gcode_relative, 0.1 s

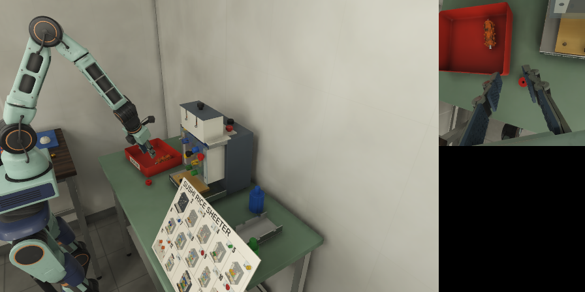R 485 38 188, 34 33 -88, 42 -89 -17, 41. Base. Camera 148 -1110 841, 47 74 -48, 84 -54 0

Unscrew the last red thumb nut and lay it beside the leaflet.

G91 G1 X3.7 Y-8.5 Z1.6 A4.5 B2.0 C-8.2 S40.7
